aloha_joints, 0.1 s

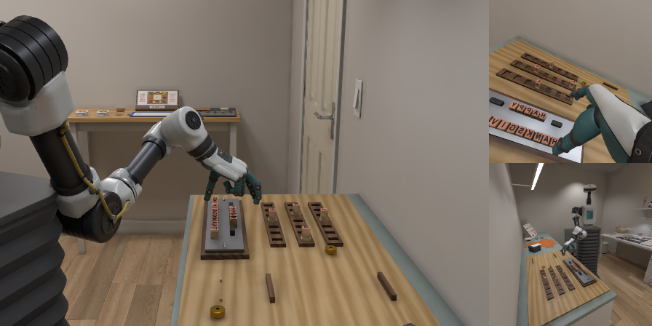R joints 24 -5 88 -36 -87 71, 543 -295 131, 23 7 -97, 32 -95 0, 96, tips 16 -12 123, 23 104 125, 6 106 126, -10 40 66, -21 39 60. Torso joints 448. Base. Camera -593 -761 546, 90 34 -26, 36 -93 1
[0.421, -0.082, 1.539, -0.629, -1.513, 1.236, 1.00, 0.016, -0.012, 0.123, 0.023, 0.104, 0.125, 0.006, 0.106, 0.126, -0.010, 0.040, 0.066, -0.021, 0.039, 0.060, 0.448, 0.000, 0.000, 0.000]

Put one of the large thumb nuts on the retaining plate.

[0.422, -0.079, 1.536, -0.626, -1.512, 1.237, 1.00, 0.015, -0.012, 0.123, 0.024, 0.106, 0.125, 0.007, 0.107, 0.126, -0.010, 0.040, 0.066, -0.021, 0.038, 0.060, 0.448, 0.016, 0.046, -0.081]
